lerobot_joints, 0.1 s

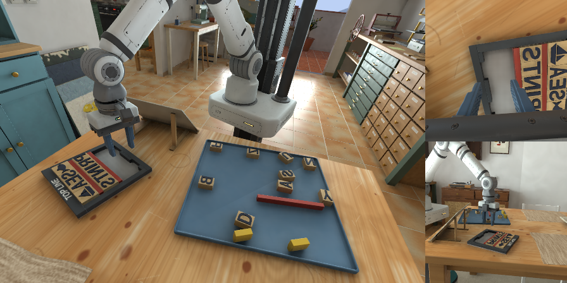R joints 6 38 94 0 48 -90, 634 -65 87, 1 0 -100, 99 -11 1, 45. Torso joints 422. Base. Camera 865 386 460, -68 -43 -59, -58 81 8
{"j1.pos": 6.4, "j2.pos": 38.0, "j3.pos": 93.7, "j4.pos": -0.1, "j5.pos": 48.0, "j6.pos": -90.2, "grip.pos": 41, "t1.pos": 421.6, "forward.pos": 0.0, "left.pos": 0.0, "turn_left.pos": 0.0}

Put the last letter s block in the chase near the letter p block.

{"j1.pos": 0.9, "j2.pos": 34.1, "j3.pos": 100.1, "j4.pos": -0.2, "j5.pos": 46.1, "j6.pos": -79.8, "grip.pos": 45, "t1.pos": 421.5, "forward.pos": 0.0, "left.pos": 0.0, "turn_left.pos": 0.0}
